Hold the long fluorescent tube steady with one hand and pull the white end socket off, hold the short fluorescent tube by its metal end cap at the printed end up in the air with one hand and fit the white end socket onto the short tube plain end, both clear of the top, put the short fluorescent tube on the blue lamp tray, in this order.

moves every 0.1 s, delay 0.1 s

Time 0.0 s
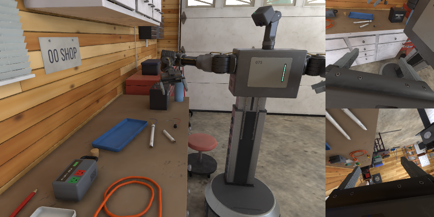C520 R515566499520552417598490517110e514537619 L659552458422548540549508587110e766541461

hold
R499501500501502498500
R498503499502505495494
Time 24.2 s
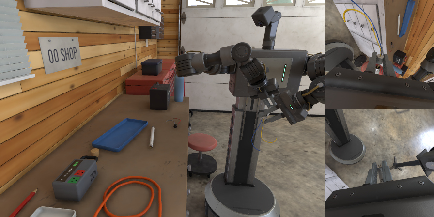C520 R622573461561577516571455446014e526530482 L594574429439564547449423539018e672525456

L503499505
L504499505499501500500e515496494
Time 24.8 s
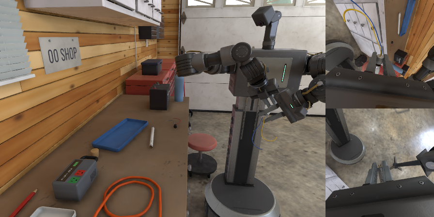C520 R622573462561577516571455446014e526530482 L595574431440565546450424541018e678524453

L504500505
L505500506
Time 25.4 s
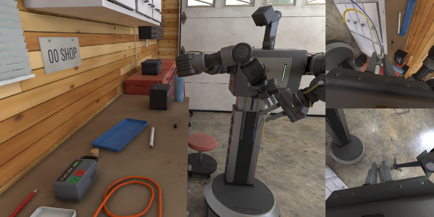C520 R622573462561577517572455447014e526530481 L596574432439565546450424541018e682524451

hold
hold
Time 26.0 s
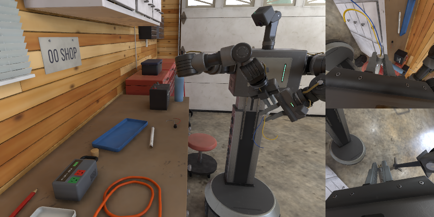C520 R622573462561577517572455447014e526530481 L597574433439565546450424541018e684525451

hold
hold
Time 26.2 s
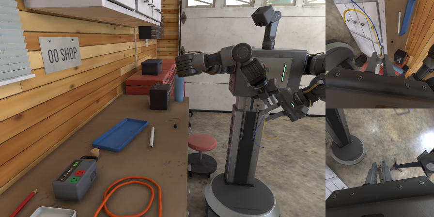C520 R623573463562577518572455447014e526530481 L597574433439565545450424540018e685525450

L500501503
L498501500
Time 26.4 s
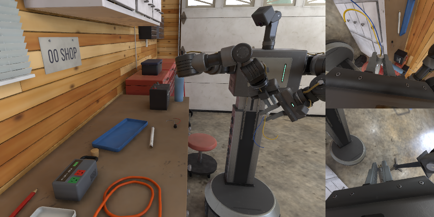C520 R623573463562577518572455447014e526530481 L597574433439564546450423540018e685525450

L497501497
L496500496
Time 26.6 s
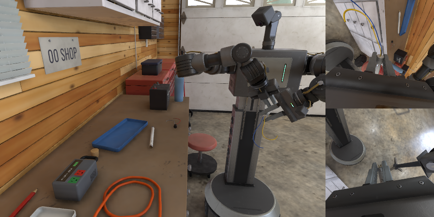C520 R622573462562577517571455446014e526530482 L596574432439564547450423540018e682525452

L497500497
hold
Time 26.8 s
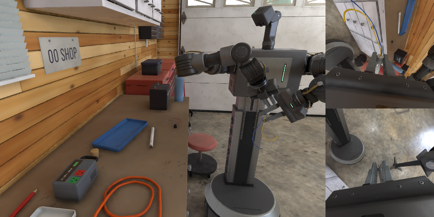C520 R621573461561577516571455446014e526530482 L596574432440564547450423540018e680524452

hold
hold
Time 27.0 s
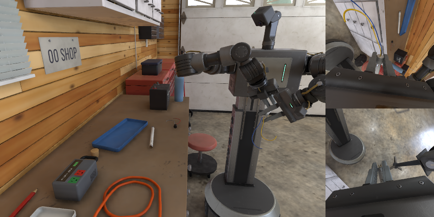C520 R621573461561577516571455446014e526530482 L596574432440564547450424540018e679524452

L501500500
L501500501500499500522
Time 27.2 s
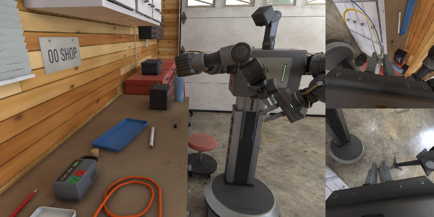C520 R621573461561577516571455446014e526530482 L596574432440564547450424540018e680524452

hold
L501500500500500500500
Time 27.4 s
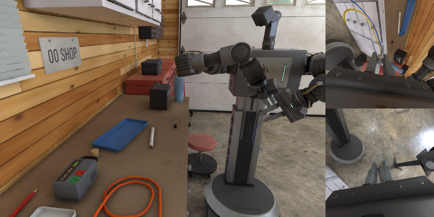C520 R622573461561577516571455446014e526530482 L596574432439564547449424540028e681524452

hold
hold
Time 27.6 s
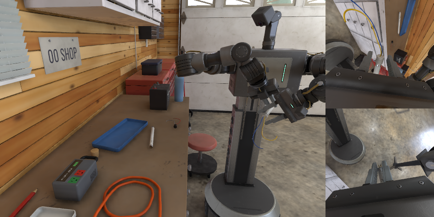C520 R622573461561577516571455446014e526530482 L596574432439564547450424540040e680524452

hold
L501499500500500500503
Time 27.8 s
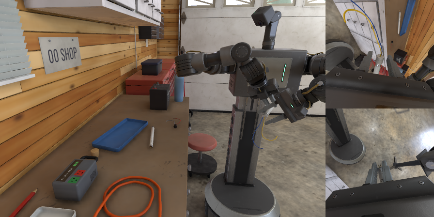C520 R621573461561577516571455446014e526530482 L596574432439564547450424540040e680524452

L505495497
R499500500 L510489493500500500507
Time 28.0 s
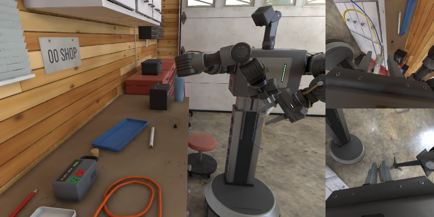C520 R622573461561577516571455446014e526530482 L597573432439564547450424540043e681524452

R496500500500501500500 L518480487
R493500500501503500500 L523474482
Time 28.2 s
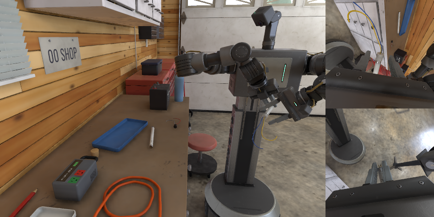C520 R621573461561577516571455446014e525530482 L600570429439564547450423540050e682521452

R487501501502506500500 L525470480
R481501501502508499500 L523470483
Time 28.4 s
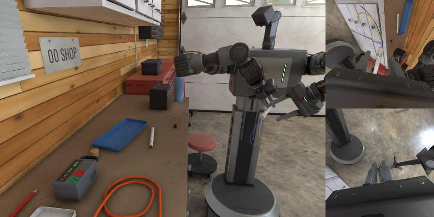C520 R619573461562577515569456443014e523531484 L605564425439564547450423540050e683517453

R467502500503514498500 L518475487
R454503500504519498500 L511483492
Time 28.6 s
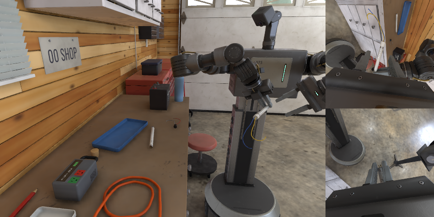C520 R613573461564576511563456436014e518532489 L609558422439564547450424540050e684513453

R444505500505523498500 L504492496
R440505500506524498500e460506555
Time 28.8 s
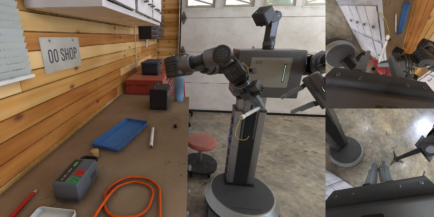C520 R602574461566575503552457426014e509535499 L610556421439564547450424540050e684512454

R438505500506526498500 L500500501
R440505501506525498500
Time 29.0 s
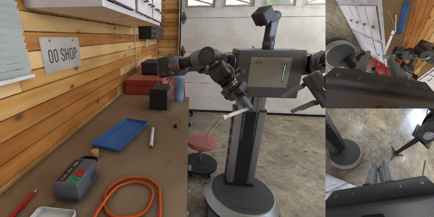C520 R589575461567574494536460416014e501536511 L610556421440565547450424540050e684512454

R439505500506526498500
R438505500506526498500
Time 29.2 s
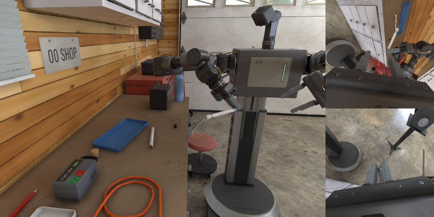C520 R577576461567573485520463409014e496537523 L610556421439564547450424540050e684512454

R438506500506525498500 L500500500
R438506500506525498500
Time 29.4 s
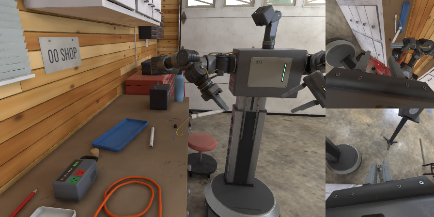C520 R564577461564573476503467406014e493537533 L610556421439564547450424540050e684512454

R437506499506526498500
R438505500506526498500
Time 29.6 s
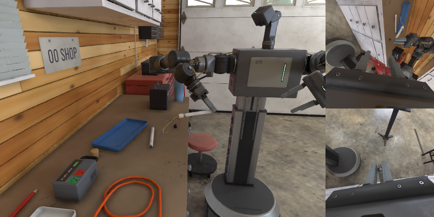C520 R551579461561573468485471405014e491537542 L610556421440564547450424540050e684512454

R439505500506525498500
R437505500505526498500
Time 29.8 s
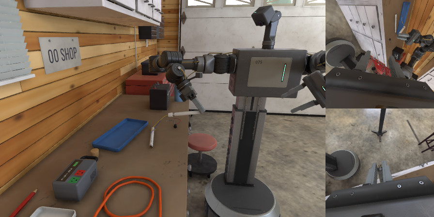C520 R539580461556573461468476409014e490537549 L610556421439564547450424540050e684512454

R437506501506526499500
R436506501506526499500
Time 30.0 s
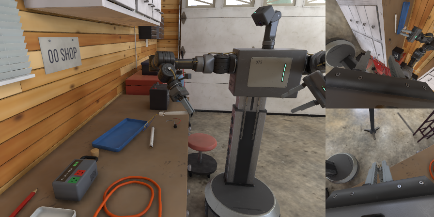C520 R526581461549574454451480415014e490537555 L610556421439564547450424540050e684512454

R436506501506526498500
R436506502506526498500
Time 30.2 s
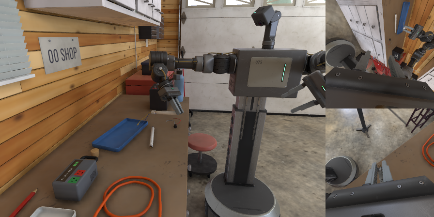C520 R512582461541576449436484425014e490536558 L610556421439564547450424540050e684512454

R437506502506525498500
R436506501506526498500
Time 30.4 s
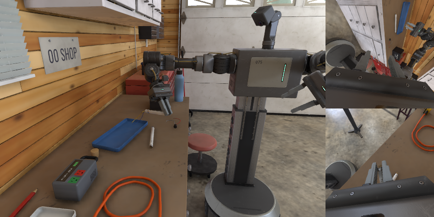C520 R499583462533577446423488437014e490536559 L610556421439564547450424540050e684512454

R436506501506526498500
R436506502506526499500
